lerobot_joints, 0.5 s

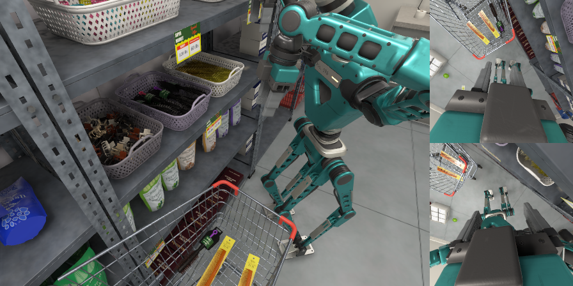R joints 153 26 -106 87 143 -108 62, 330 -112 1296, 3 -3 -100, -2 -100 3, 94. L joints 149 44 -119 101 -54 91 -133, 410 208 1195, 16 -4 -99, -3 -100 4, 43. Torso joints 186. Camera 640 689 1543, -15 -72 -68, -98 20 0
{"right_j1.pos": 153.0, "right_j2.pos": 26.4, "right_j3.pos": -105.6, "right_j4.pos": 87.2, "right_j5.pos": 142.9, "right_j6.pos": -107.8, "right_j7.pos": 61.9, "right_grip.pos": 100, "left_j1.pos": 148.8, "left_j2.pos": 44.4, "left_j3.pos": -119.2, "left_j4.pos": 101.3, "left_j5.pos": -54.1, "left_j6.pos": 90.7, "left_j7.pos": -132.5, "left_grip.pos": 46, "t1.pos": 185.6}

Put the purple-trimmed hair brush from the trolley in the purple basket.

{"right_j1.pos": 154.5, "right_j2.pos": 24.2, "right_j3.pos": -106.7, "right_j4.pos": 87.6, "right_j5.pos": 139.7, "right_j6.pos": -107.8, "right_j7.pos": 63.7, "right_grip.pos": 100, "left_j1.pos": 138.4, "left_j2.pos": 55.9, "left_j3.pos": -124.1, "left_j4.pos": 113.0, "left_j5.pos": -77.1, "left_j6.pos": 70.1, "left_j7.pos": -126.2, "left_grip.pos": 40, "t1.pos": 185.7}
